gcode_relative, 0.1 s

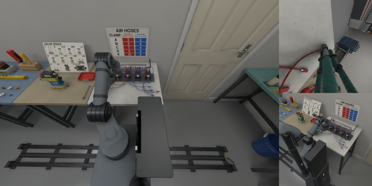R 299 -406 871, 50 51 -70, -38 86 35, 21. Base. Head -89 52. Camera -60 94 1548, 1 -62 -79, -100 -1 0

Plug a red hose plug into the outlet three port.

G91 G1 X0.0 Y0.0 Z0.0 A0.0 B0.0 C0.0 S11.3
